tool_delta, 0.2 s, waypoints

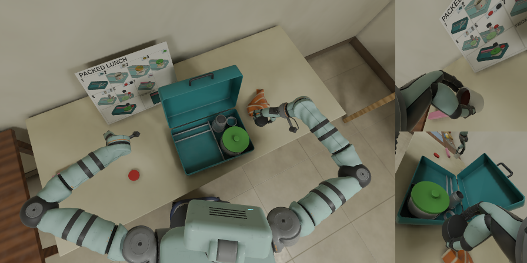R 343 881 358, 0 100 0, -95 0 32, 53, tips 13 9 105, 17 75 107, 3 74 105. L -318 906 253, -1 100 0, 82 1 -58, 36, tips 13 -12 105, 17 -62 105, 3 -61 105. Base. Camera 1823, 5 95 32, 100 -5 0

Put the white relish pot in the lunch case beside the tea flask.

R500500500500500500485t502531493i499486500m501482497 L530542492499500513485t502467490i499521494m501512496 B500500500
